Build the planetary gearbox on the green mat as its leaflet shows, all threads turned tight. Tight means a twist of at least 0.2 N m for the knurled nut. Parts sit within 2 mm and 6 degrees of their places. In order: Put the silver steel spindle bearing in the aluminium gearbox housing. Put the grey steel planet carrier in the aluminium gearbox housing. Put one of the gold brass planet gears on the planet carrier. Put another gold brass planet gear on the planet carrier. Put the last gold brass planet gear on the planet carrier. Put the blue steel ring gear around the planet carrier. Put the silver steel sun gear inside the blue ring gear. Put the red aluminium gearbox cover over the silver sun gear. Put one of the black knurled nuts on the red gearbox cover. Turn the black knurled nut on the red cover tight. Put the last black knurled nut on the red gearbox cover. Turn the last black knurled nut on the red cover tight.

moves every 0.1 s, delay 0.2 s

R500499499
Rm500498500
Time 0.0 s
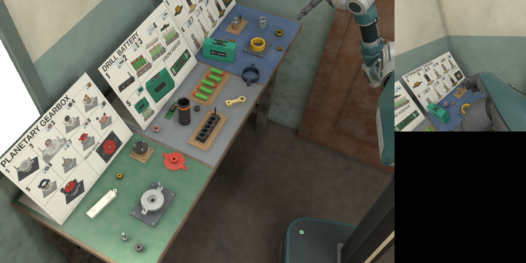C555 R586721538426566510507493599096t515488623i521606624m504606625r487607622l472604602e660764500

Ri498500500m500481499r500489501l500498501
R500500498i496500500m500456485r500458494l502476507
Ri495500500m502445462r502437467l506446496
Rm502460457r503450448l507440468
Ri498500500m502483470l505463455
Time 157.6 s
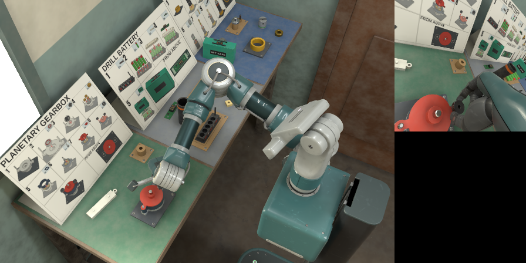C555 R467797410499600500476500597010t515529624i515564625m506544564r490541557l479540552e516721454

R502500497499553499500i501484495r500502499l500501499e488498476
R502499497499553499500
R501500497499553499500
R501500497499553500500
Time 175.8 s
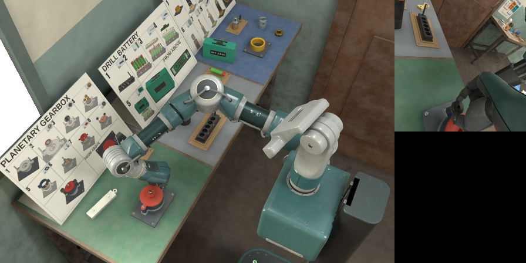C555 R467797410500600501597500525010t513529624i516563625m507545563r490543556l478541551e508727443

R500499497499499500500t502509498i501490498
Rt499500500i500501500
Rt499499500
R500500497499499501500t499499499i500501499
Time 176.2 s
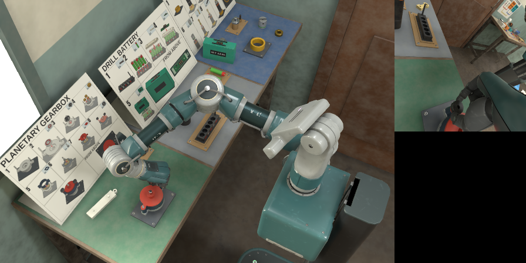C555 R467797410500600501597499525011t514528624i516564626m507545562r490543556l478541551e508727443

R500500497499498500500t500498500i500501500
R500499498500495500500t500496500i500503500m500500501
R500500499500489500500i500504500m500499505r500500503l501498502
R501500499500473500500t501497500i499504499m500498507r500498506l500498505
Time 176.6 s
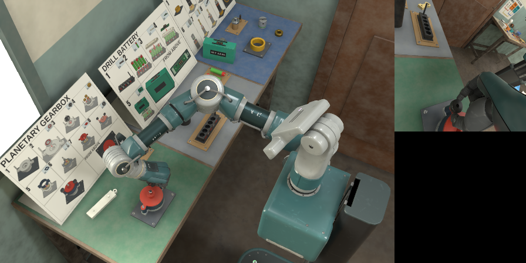C555 R467797410500600500596500528015t513526624i516567626m507545562r490543556l478541551e508727443

R501500499501457500500i499502500m500498507r500499503l500499504e501486494
R501499498501449500500m500500506r500498505l500500503
R501499498501448500500m500500505r500499505l500501503
R501499500500448500500i500499500m500500502
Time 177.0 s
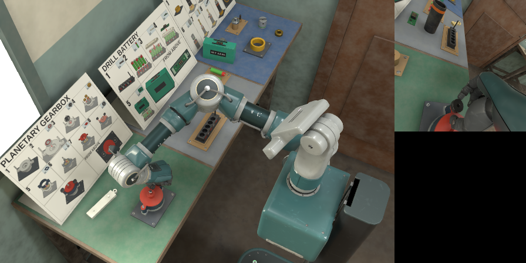C555 R467797410500600500573500568019t514523624i515571625m507543570r490542561l478539555e507724441

R501500499500448500500t500499501m499500502l500500502
R501500499501448500500r500500501
R501499499501448501500e518484520
R501499499500448500500l501500501
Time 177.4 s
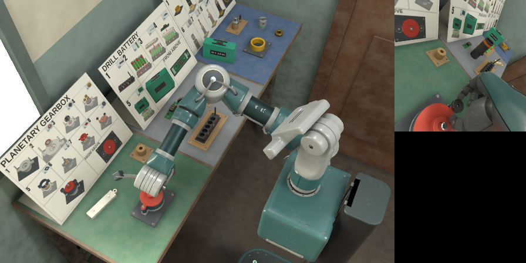C555 R467797410500600500504500600019t515523624i515571626m506543574r490540566l478540558e511718444

R501499500500451501500
R501500500497465505500
R502500501493480508500l500499501
R502500501491487509500
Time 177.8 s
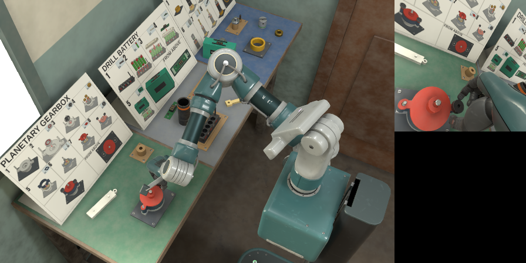C555 R467797410499600500436500577019t515523625i515571626m506543574r490540566l479540559e520712454

R502500501490489509500
R502501501490489508500
R501501501490489508500
R501500501489489507500e528513525
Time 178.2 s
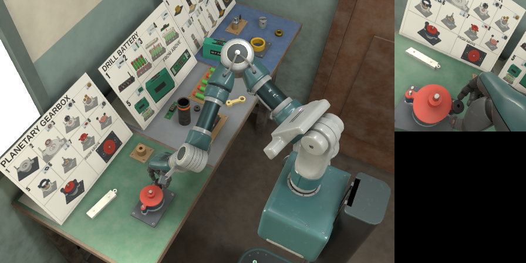C555 R467797410488598485422500562019t515523625i515571626m506543574r490540566l478539560e530715466

R501500501488488507500
R501500501488488507500
R501501501489489506500
hold
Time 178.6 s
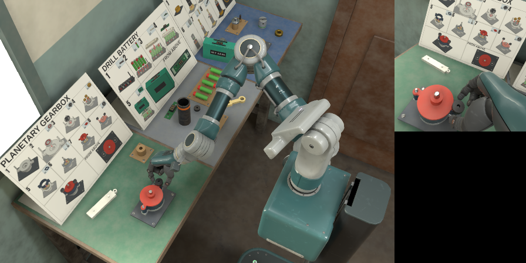C555 R467797410482592466412500547019t515523625i515571626m506543574r490540566l478539560e541721477

R500500500498498501500
hold
hold
Rt500504500i500496500
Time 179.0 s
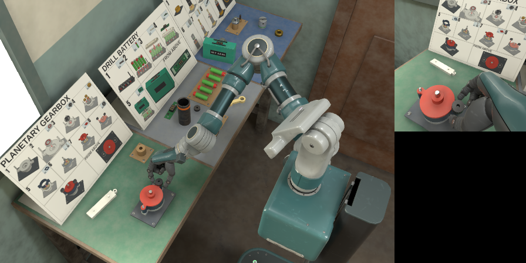C555 R467798410482589457408500540019t515523625i515571626m506543574r490540566l478539560e548725481

Rt500506500i500494500
R500500499500501500500t500506500i500494500
Rt500506500i500494500
R501499498500501500500t500506498i500493498
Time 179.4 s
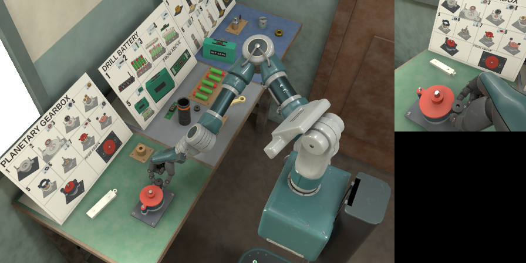C555 R467798411482589457408500540013t515527625i515567626m506543574r490540566l478539560e548725481

Rt502520493i503480493m500500497r500500498l501501498
R501500499500503500500t504533486i506467485r500500497
R501499499500505501500t504536484i507464482m500500497r500500497l501500497
R501499499500508501500t504536484i507464482m500500497r500500497l501500497
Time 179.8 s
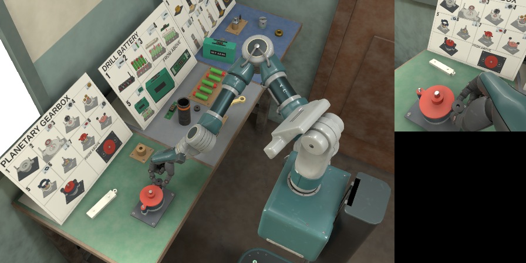C555 R467798411481588457409501542009t515530624i515565626m506544573r490540565l479539559e548725481

R501499499500510500500m500500497r500500497
R502499499501513500500m500500497r500500497l500500498e489499495
R502499499501516500500m500500497r500500497l500500498
R502499499500517500500
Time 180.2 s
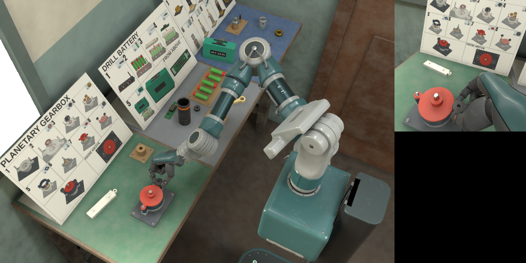C555 R467798410475588460415500553008t514531624i515564625m506544569r490540561l479540555e546727481

R503499500500517500500t507535484m500500497r500501497l500501498
R503500500500515500500
R503500500501513500500t508535484m500500497l500501498
R503499500501512500500
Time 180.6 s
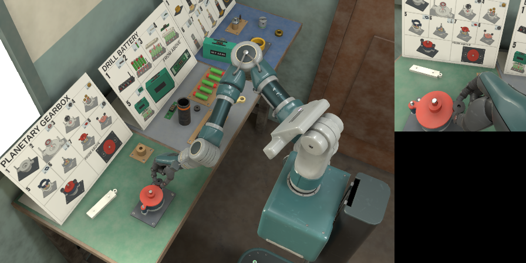C555 R467798410467588467429500571008t512531624i516564625m506544566r490541558l479540553e539728477

R502499499501511500500m500501498r500501499l500501499
R501500498500511500500
R501500498500511500500
R502500499500511500500t509535483r499501499
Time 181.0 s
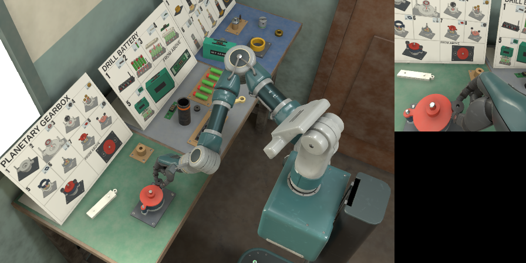C555 R468797410461588473442500582008t513531624i515564625m506544563r490541557l478541551e534729474

R502500499501511500500
R502500499501511499500e487499488
R501500498500511499500
R501500498500511500500t512535484r500501500
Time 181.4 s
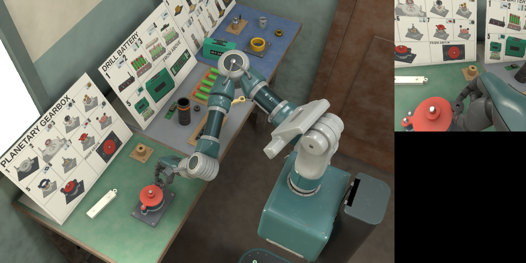C555 R468797410458588479455499589008t511532623i516564625m506545563r490542556l478542551e529730470

R502500499500511500500
R502500498500512500500
R501500498501512500500
R501500498501511500500
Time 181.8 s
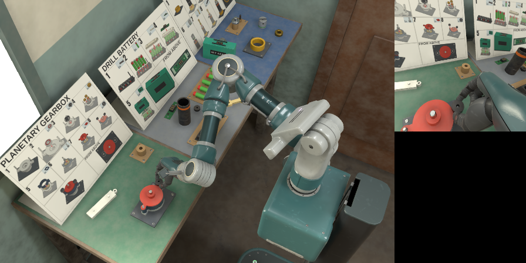C555 R468797410455588486470500595008t511531623i516564625m506545563r490543556l478542551e524730466

R501500498500511500500t513535484e490496489
R501500498500511500500e489488485
R501500498500511500500e489484482
R501500498500511500500e490488483
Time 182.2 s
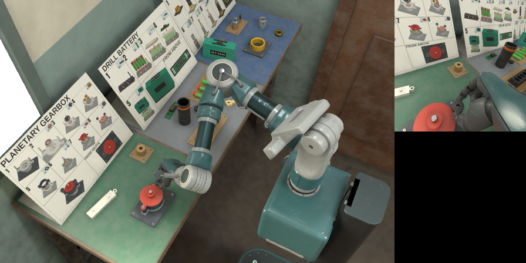C555 R468797410454588493485500599008t511531623i516564625m506545563r490543556l478542551e520731461

R501500498500511500500
Rt514535483
hold
R501499499501501500500
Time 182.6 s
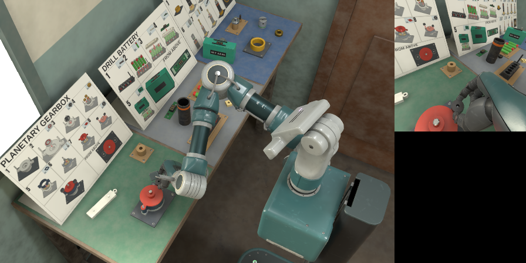C555 R468797410453588500500500600007t512532623i516563625m506545563r490543556l478542551e516726455

hold
R500499498500501500500
Rt509527490i504474489
Rt503510497i501490497
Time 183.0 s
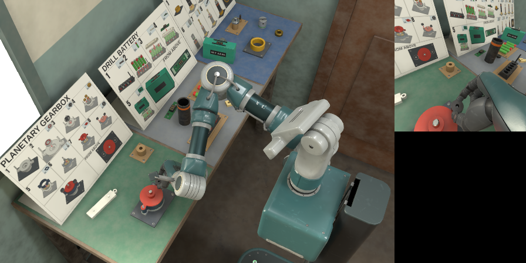C555 R468797410453588501501499600007t514532624i516563625m506545563r490543556l478542551e515726455

R500499498500501500500t500500499i499500500
Rt500499500i499500500
R501500499499502500500t501499500i500500499
R501500499t502499500i500500499
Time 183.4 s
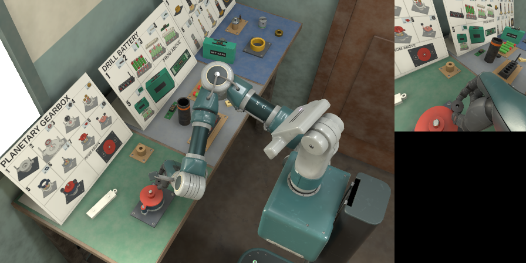C555 R468797410453588501501500600011t512529623i516566626m506545563r490543556l478542551e515726455

Rt502495500i500504499m500500502r500499501l500499501
R500500498501499500500t502492500i499507500m500499506r500500503l500500503
R500499498i499507500r500499504l500499503
R501495499501499500500t501497500i500502500m500500506r500497505l501498506
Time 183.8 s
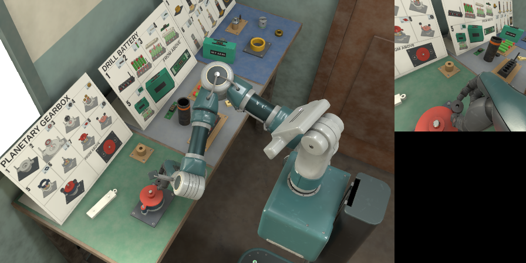C555 R468797410453588501503501600016t514526624i516569625m506545564r490543557l478541552e515726455

R501490499i500499500m500500506r500498506
R500488499500498497500l500500503
R499487499500497494500r500500502l500500502
R499487499500497492500m500500501r500500502
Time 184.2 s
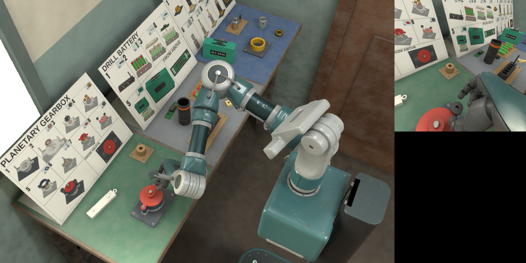C555 R468795410454589501501499600022t515521624i515572625m506544572r490540563l479539558e515725455

R499489499500497493500m500500501
R500493499500498495500
hold
hold
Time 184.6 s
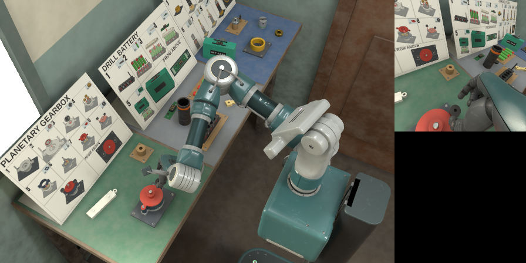C555 R468790410463593499496500600022t515521624i515572625m506543574r490540566l478539559e517721456

hold
R503488507500498499500t500493500i500507500e511478504
R506475517500495498500i500508500e524466512
R511467528500492497500
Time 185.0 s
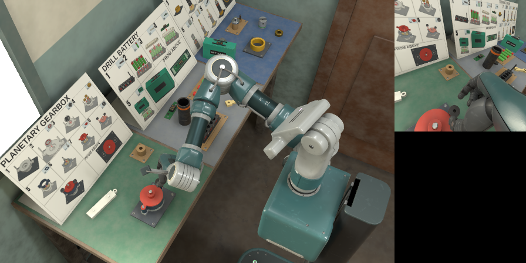C555 R468790410464593498496500600022t515521624i515572625m506543574r490540566l478539559e517721456

R514468536501490495500
R515471543501490495500
R515476546501490495500
R516482549502490495500
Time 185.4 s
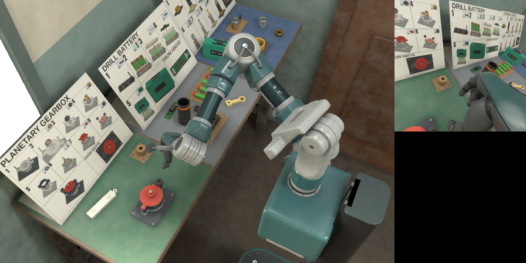C555 R473776424470595495484500599032t515514624i515580625m506543574r490540566l478539559e532709465

R516487550502490495500
R517493550502490495500
R517497551502490495500
R517501551503490496500
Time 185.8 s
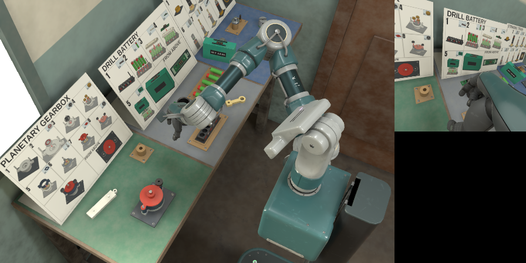C555 R480769446478597492469500595033t515514624i515580625m506543574r490540566l478539559e556709479

R517505551503490496500
R517510550503490495500
R517514549503490495500
R516519547503490496500
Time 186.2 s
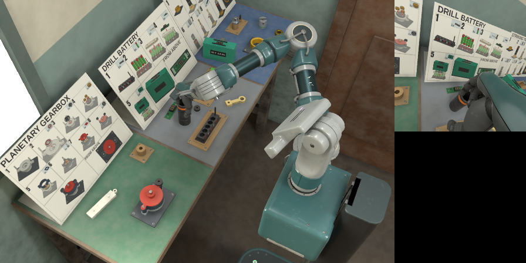C555 R487771469486599493455500589033t515514624i515580625m506543574r490540566l478539559e578718487

R516524545503490496500
R514530542504490496500
R512536537504490497500e518514499
R510542529504491497500
